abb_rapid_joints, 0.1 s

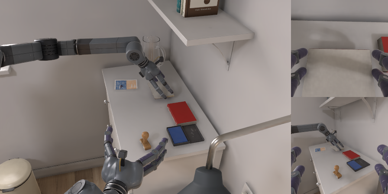R joints -9 53 19 123 124 -52 38, 606 -221 262, 47 88 -7, 88 -47 -4, 151, tips 22 -87 176, 22 87 176, -22 87 176, -22 -87 176. L joints 66 46 -61 62 -117 57 -77, 876 349 57, 58 0 -82, -1 -100 0, 130, tips 22 75 176, 22 -74 176, -22 -81 175, -22 81 175. Torso joints 719. Camera 495 -802 867, 19 78 -59, 97 -24 0
T_ROB_R: MoveAbsJ [-9.1,52.9,19.3,123.1,124.1,-52.3,37.9], vmax, fine, tool0;
T_ROB_R: g_MoveTo 151.3;
T_ROB_R: Set_thumb [22.1,-87.4,176.0];
T_ROB_R: Set_index [22.1,87.2,176.1];
T_ROB_R: Set_middle [-22.1,87.2,176.1];
T_ROB_R: Set_ring [-22.1,-87.2,176.1];
T_ROB_L: MoveAbsJ [65.6,46.5,-61.5,62.2,-116.9,56.7,-76.7], vmax, fine, tool0;
T_ROB_L: g_MoveTo 130.2;
T_ROB_L: Set_thumb [22.1,74.9,175.7];
T_ROB_L: Set_index [22.1,-74.5,176.0];
T_ROB_L: Set_middle [-22.1,-80.6,174.7];
T_ROB_L: Set_ring [-22.1,80.6,174.7];
Set_torso [719.2];

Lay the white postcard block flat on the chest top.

T_ROB_R: MoveAbsJ [-9.4,52.8,19.6,123.3,124.2,-52.4,37.9], vmax, fine, tool0;
T_ROB_L: MoveAbsJ [64.7,49.1,-62.2,69.1,-118.5,57.8,-71.7], vmax, fine, tool0;
T_ROB_L: g_MoveTo 130.4;
T_ROB_L: Set_thumb [22.1,74.8,175.8];
T_ROB_L: Set_index [22.1,-74.9,175.9];
T_ROB_L: Set_middle [-22.1,-50.1,178.7];
T_ROB_L: Set_ring [-22.1,50.1,178.7];
